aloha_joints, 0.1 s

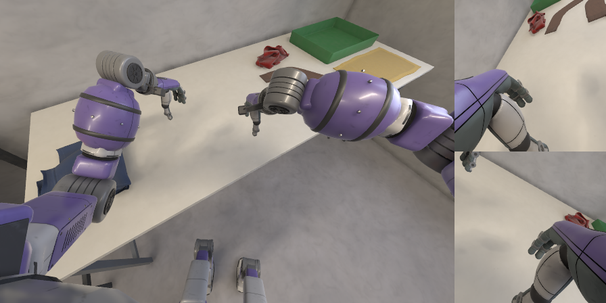R joints 87 36 -83 112 39 -74 65, 496 -43 163, 0 0 -100, 97 25 0, 70, tips 15 4 125, 21 89 125, 4 89 125, -13 89 122. L joints 45 25 -8 104 32 -88 0, 538 223 165, 0 0 -100, -96 27 0, 70, tips 15 -4 124, 21 -89 125, 4 -90 125, -12 -90 122. Torso joints 487. Base. Head 5 58. Camera 125 6 564, 53 5 -85, 9 -100 0
[0.786, 0.432, -0.142, 1.809, 0.555, -1.531, 0.004, 0.73, 0.015, -0.004, 0.124, 0.021, -0.089, 0.125, 0.004, -0.090, 0.125, -0.012, -0.090, 0.122, 1.519, 0.628, -1.449, 1.950, 0.676, -1.284, 1.131, 0.73, 0.015, 0.004, 0.125, 0.021, 0.089, 0.125, 0.004, 0.089, 0.125, -0.013, 0.089, 0.122, 0.487, 0.000, 0.000, 0.000, 0.088, 1.012]

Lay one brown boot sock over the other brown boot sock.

[0.787, 0.432, -0.143, 1.807, 0.555, -1.530, 0.003, 0.73, 0.015, -0.004, 0.125, 0.021, -0.089, 0.125, 0.004, -0.090, 0.126, -0.012, -0.089, 0.122, 1.518, 0.627, -1.449, 1.948, 0.676, -1.283, 1.130, 0.73, 0.015, 0.004, 0.125, 0.021, 0.089, 0.125, 0.004, 0.089, 0.125, -0.013, 0.089, 0.122, 0.487, 0.026, -0.036, 0.021, 0.089, 1.011]
